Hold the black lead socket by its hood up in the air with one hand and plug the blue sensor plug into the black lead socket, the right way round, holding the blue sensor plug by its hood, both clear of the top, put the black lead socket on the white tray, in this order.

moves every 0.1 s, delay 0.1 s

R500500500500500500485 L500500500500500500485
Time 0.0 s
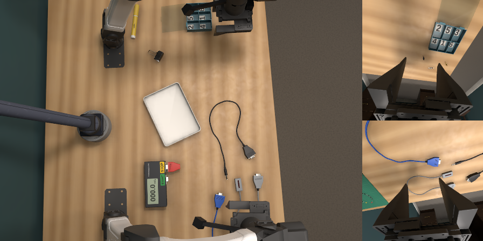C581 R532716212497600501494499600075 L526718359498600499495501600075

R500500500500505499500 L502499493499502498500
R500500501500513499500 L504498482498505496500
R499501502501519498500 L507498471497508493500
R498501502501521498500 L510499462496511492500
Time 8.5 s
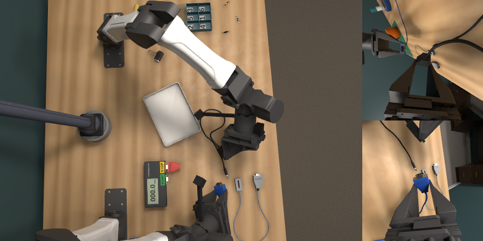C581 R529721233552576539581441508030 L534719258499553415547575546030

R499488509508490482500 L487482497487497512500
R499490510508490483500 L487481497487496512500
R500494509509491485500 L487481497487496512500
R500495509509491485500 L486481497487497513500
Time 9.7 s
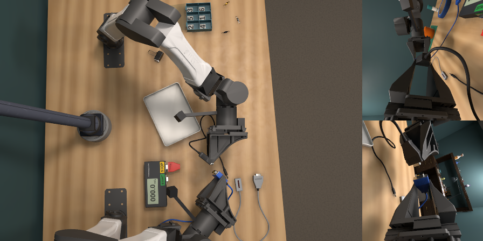C581 R530711244562518577527404501030 L520707253497508400492599508030

R495497506 L492504498
hold
hold
hold
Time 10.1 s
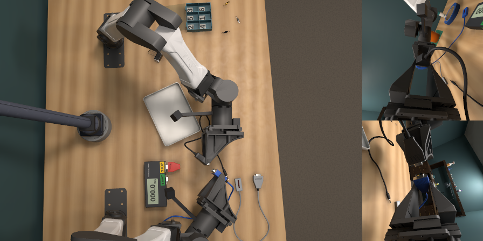C581 R529710245560510580519402498030 L518706253497502400485599503030

hold
L499507498500499502500
hold
hold
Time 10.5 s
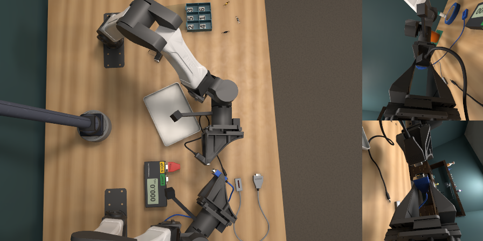C581 R529710245560510580519402498030 L518706253498502400485599502030

hold
hold
hold
hold
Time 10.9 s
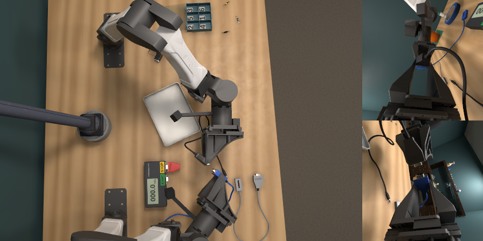C581 R529710245560510580519402498030 L518706253498502400485599502030

hold
hold
hold
hold
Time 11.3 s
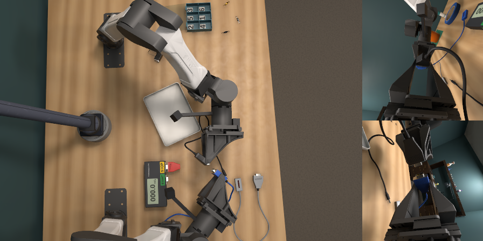C581 R529710245560510580519402498030 L518706253498502400485599502030

hold
hold
hold
hold
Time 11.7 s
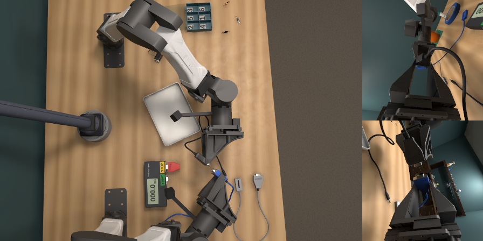C581 R529710245560510580519402498030 L518706253497502400485599502030

hold
hold
hold
hold
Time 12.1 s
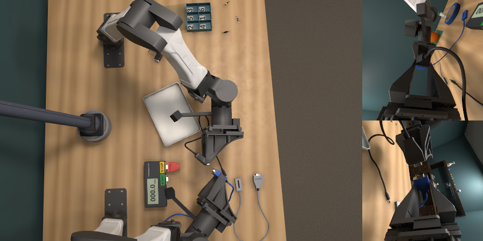C581 R529710245560510580519402498030 L518706253497502400485599502030

hold
hold
R495499506500497499500 L499505499501500501500
R494497510500495497500 L499505499500500500500
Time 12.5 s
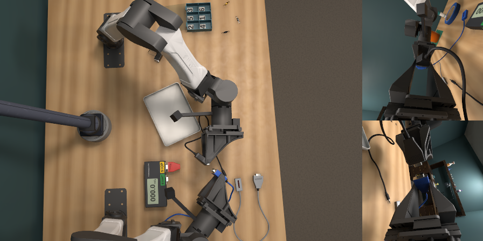C581 R529710245559510580519402498030 L518706253497502400485599502030

R494496510 L499504499500500499500
R496496507500497497500
R498497505500498497500
R498497503
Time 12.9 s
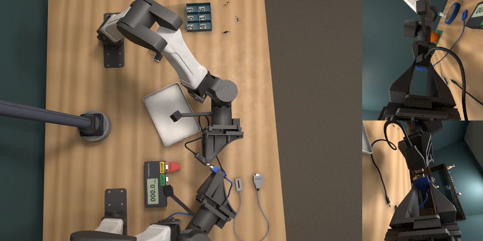C581 R528709248557509582517402499030 L518706253497502400486599502030

hold
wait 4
R499499502501499500500 L500503499500499501500
R498498504502498501500 L501501499500499504500
R496498505502497502500 L503500499500498505500
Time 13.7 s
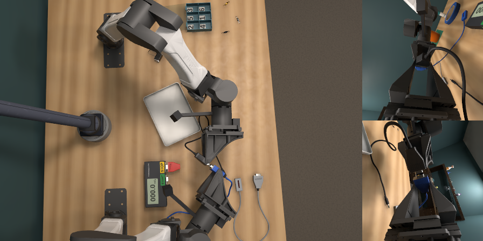C581 R528709248556508582516401499030 L518706253498502400486599502030

R494499506502496502500 L505501498501497505500
R488499509502493502500 L511502497501494503500
R478499513502487502500 L519503497501489502500
R466498518503481502500 L530503497501484502500
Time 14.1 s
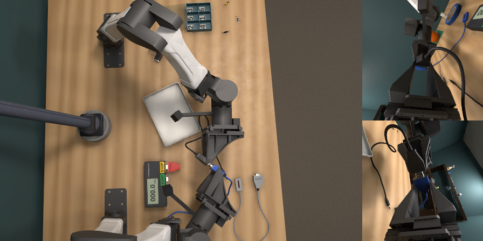C581 R527708249555508583518402497030 L519706253499502400482598502030

R452498523504473502500 L543504498501478503500
R438497527505466503500 L556505499501471503500
R424497530505459503500 L569506502502464502500
R410496532506451503500 L582508505502458502500
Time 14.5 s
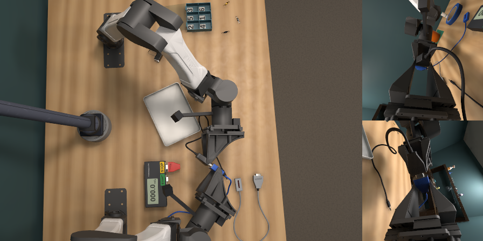C581 R526708250553508584520402496030 L520706253501502400480598502030

R396495532507444503500 L594509509503452502500
R390495533507441504500 L600509511503449501500
R389495532507441504500 L600509511
R397495531507445503500 L593507509502453501500
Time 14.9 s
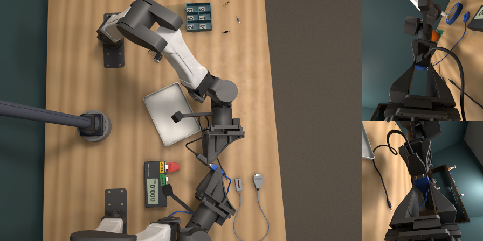C581 R525708250552508585521402497030 L521706253502503400479598502030

R411495530506452502500 L580505506502459500500
R425496528505459502500 L568504503501465500500
R440497525504466501500 L555503501501472500500
R454497521503474501500 L542502499501478500500
R467497516502481500500 L529501498500485500500
R481498510502489500500 L516500498500491500500
R495498503501496499500 L503499498500498500500
R501498500500499499500 L498499498500501500500
R501498500500500499500 L498499499
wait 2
R510499493500506499500 L489497501499505499500
R519500487499511499500 L480495502499510499500
R520501487498511499500 L479495502499511499500
R518501489499510500500 L481496502499510499500
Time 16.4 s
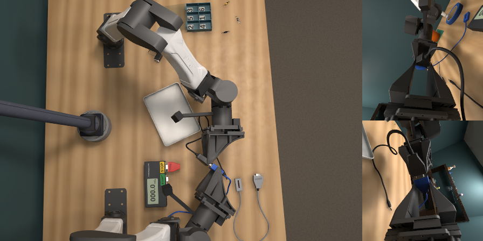C581 R527709249556509582520402497030 L519706252499502400479598502030

R509500494499505500500 L490497501500505499500
R501499500500500500500 L498498500500501500500
R499499501500499500500 L500498500500500500500
hold
L498497499
hold
R501498500500500499520
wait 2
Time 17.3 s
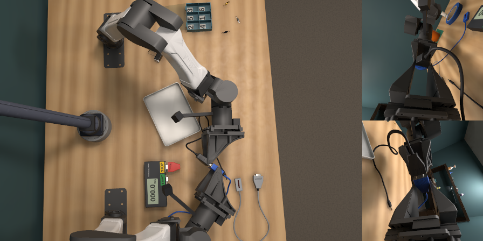C581 R527709249555509583520402497044 L519706252499502400479598503030

hold
R499498498
R494497491
R488495482500499499500
R486493471
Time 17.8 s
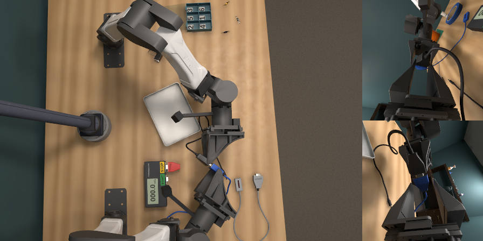C581 R526708247555509583520402497050 L519706252499502400479598503030

R489492465499499499500 L498498501501501499500
R498494462500499500500 L494501506505502494500
R507495464501499501500 L488502512509503488500
R509495474 L486501517512503485500
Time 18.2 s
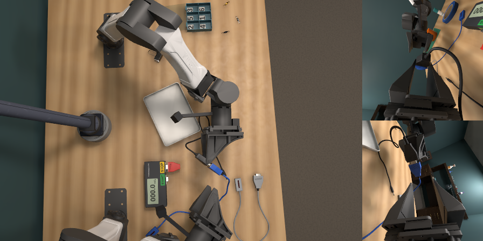C581 R524706234555509583520402497050 L518708254498508400483598508030

R505498488 L488501518513502484500
L489503518513502484500
L488504518513502484500
L486506517513503485500
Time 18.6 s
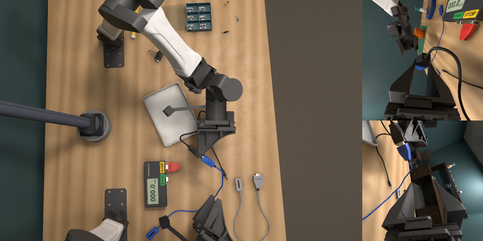C581 R525706230555509583520402497050 L513711259498525403504597525030

L485507517513503485500
L486508518514502485500
L486507517514502485500
L485507516514503485500
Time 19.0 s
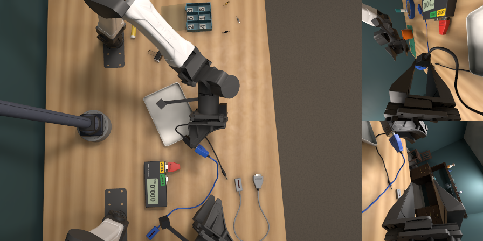C581 R525706229555509583520402497050 L509715266501543410523588542030

L484508517514504485500
L484508518514504486500
L485508518514503486500
L485508518514503485500
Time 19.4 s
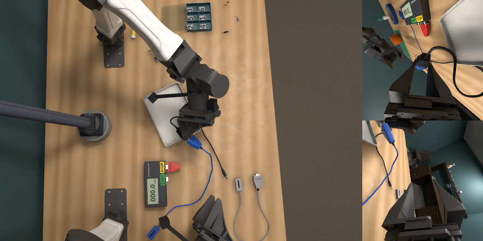C581 R525706229555509583520402497050 L504718272507558419541573555030

L485508518514503485500
L486508518514503485500
L486508518515503485500
L486509518515504485500
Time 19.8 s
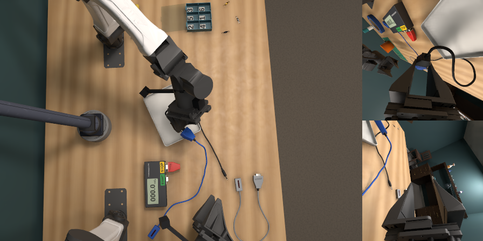C581 R525706229555509583520402497050 L499722279517569430556552565030

L486509519515504486500
L487510520514503486500
L487510519514503485500
L487511518514503484500
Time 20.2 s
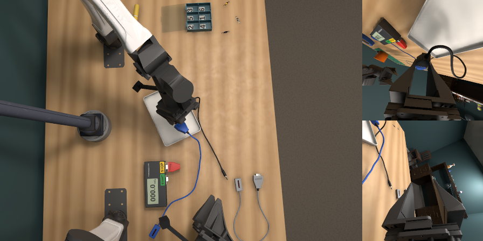C581 R525706229555509583520402497050 L495725285528577443566527570030

L489514517513503485500
L490527514512503488500
L493538510510502492500
L496536506506501495500
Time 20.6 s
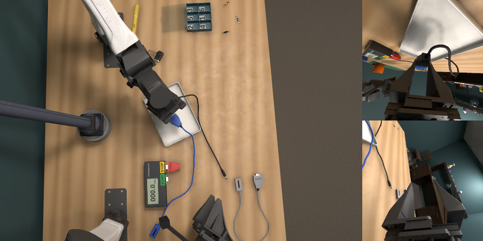C581 R525706229555509583520402497050 L491733290539580454572504569030

L500527503
L501516501
L500509501
hold
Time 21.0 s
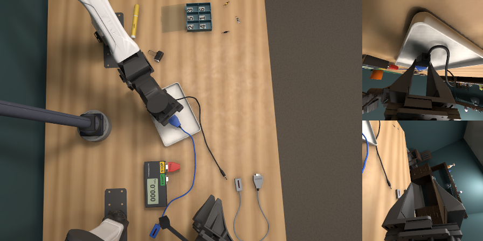C581 R525706229555509583520402497050 L490741291541580456572501569030

hold
hold
hold
hold
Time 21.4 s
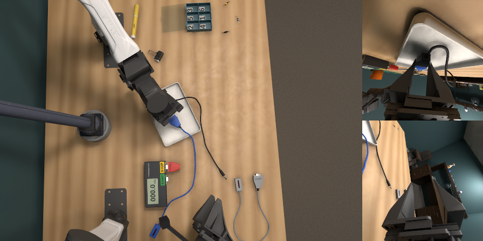C581 R525706229555509583520402497050 L490741291541580456572501569030

hold
hold
hold
hold
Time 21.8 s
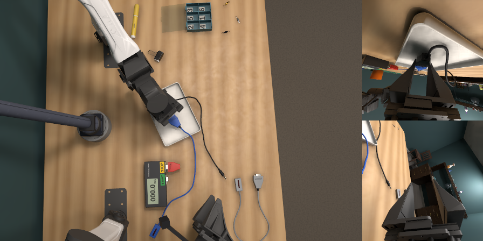C581 R525706229555509583520402497050 L490741291541580456572501569030

hold
hold
hold
hold
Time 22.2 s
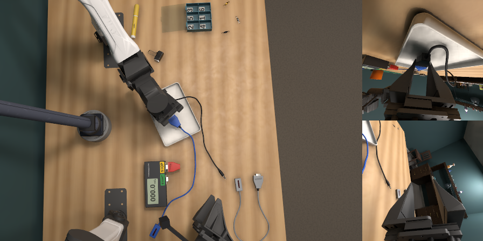C581 R525706229555509583520402497050 L490741291541580456572501569030

hold
hold
hold
hold
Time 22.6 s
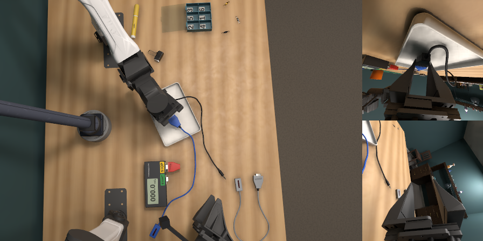C581 R525706229555509583520402497050 L490741291541580456572501569030

hold
hold
hold
hold
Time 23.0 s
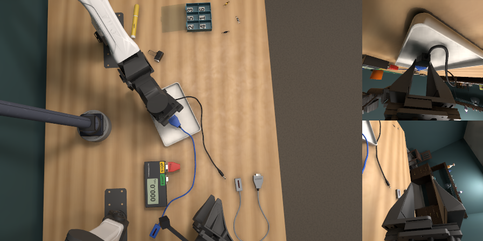C581 R525706229555509583520402497050 L490741291541580456572501569030

hold
L500504503502500500520
hold
hold
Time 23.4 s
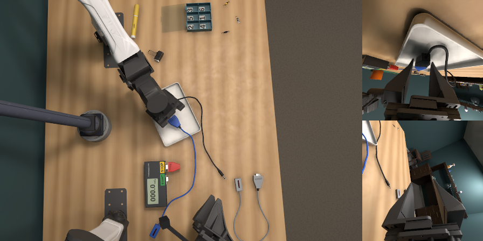C581 R525706229555509583520402497050 L490741291541580456572501569050

hold
L499497502501500499500
L498482501500500499500
L497465502499500499500
